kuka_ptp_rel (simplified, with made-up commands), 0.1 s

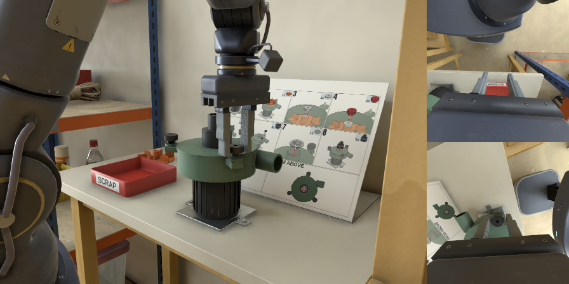R joints 2 18 15 102 -26 68 -55, 428 -197 164, 0 0 -100, -98 19 0, 37. L joints -19 -8 9 129 -18 70 35, 255 162 180, 0 0 -100, 0 100 0, 42. Torso joints 452. Base. Camera -8 -564 304, 70 68 -23, 69 -72 0

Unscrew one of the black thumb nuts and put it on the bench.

R: PTP_REL {A1 -1.55, A2 -0.13, A3 -1.86, A4 0.01, A5 0.58, A6 -0.16, A7 11.85}
